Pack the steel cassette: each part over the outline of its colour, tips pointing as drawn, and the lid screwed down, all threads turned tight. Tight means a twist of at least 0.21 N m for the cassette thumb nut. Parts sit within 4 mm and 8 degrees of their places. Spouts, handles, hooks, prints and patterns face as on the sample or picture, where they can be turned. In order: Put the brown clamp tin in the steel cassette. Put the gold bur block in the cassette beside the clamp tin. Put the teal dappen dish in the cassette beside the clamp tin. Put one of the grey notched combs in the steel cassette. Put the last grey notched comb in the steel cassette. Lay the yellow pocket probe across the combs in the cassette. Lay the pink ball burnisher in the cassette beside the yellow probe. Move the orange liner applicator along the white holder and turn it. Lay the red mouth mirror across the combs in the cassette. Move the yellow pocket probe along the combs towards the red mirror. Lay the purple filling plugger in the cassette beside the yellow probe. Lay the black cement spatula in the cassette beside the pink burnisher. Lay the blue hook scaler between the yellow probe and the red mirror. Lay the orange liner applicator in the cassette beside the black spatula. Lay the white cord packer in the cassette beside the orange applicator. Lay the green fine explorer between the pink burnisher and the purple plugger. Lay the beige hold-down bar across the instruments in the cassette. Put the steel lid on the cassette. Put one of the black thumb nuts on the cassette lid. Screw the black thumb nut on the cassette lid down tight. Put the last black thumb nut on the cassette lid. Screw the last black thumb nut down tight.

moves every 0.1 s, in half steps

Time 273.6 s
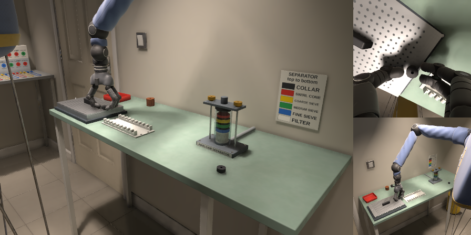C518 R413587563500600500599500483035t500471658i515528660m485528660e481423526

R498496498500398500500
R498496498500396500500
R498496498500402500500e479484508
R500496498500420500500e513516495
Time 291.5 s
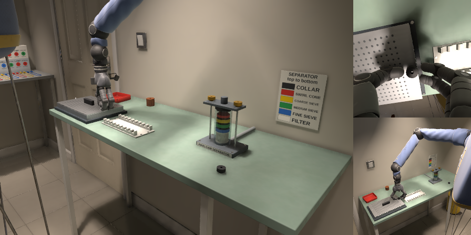C518 R414587563500600500560500420034t500471658i515528660m485528660e488434522

R498496498500400502500
R498498498500398502500e476464517
R500498498502398500500
R498496498502398500500
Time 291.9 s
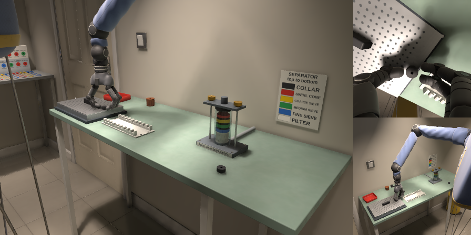C518 R413587563500600500599500484034t500471658i515528660m485528660e482425525

R498496498500398500500
R498496498500396500500e465464516
R498498498500404502500e477478510
R498498498500420502500e513516495
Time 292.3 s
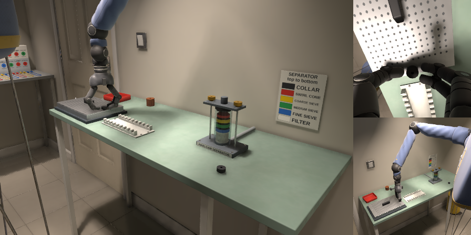C518 R413587563500600500583500555034t500471658i515528660m485528660e476418528

R500496498500444500500e531534487
R502500498500474500500
hold
R496496498
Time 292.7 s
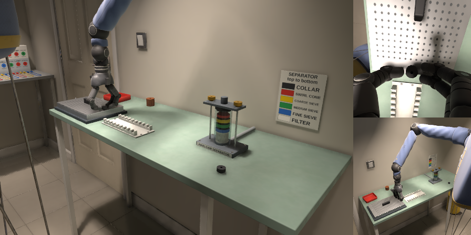C518 R414587563499600500567501575034t500471658i515528660m485528660e480422526

hold
hold
Rt500504500i500497500m500497500
Rt500505500i500495500m500495500
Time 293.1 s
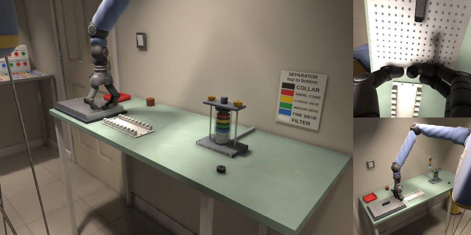C518 R413587563499600500567501574033t500472658i515527660m485527660e480422526

Rt500505500m500495500
Ri500496500m500495500
Rt500502500i500496500m500495500
Rt500497500i500496500m500495500
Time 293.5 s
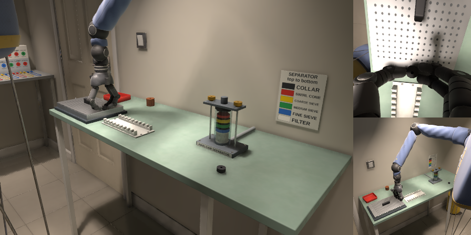C518 R413587563499600500567501574023t500476659i515522660m485521660e480422526

Ri500496500m500495500
Ri500496500m500495500
Ri500496501m500495500
Ri500496501m500500499
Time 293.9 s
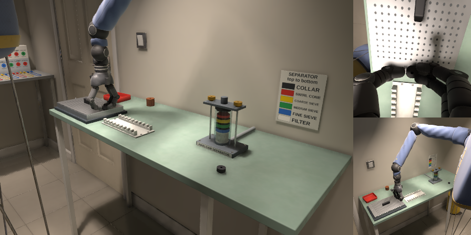C518 R414587563499600500567501574021t500473659i515517660m485516661e480422526

Ri500499500m500501499
Rt500506499i500499499m500497499
Rt500510496i500495496m500493497
Rt500513494i500491495m500489495
R498498498500502500500t500511495
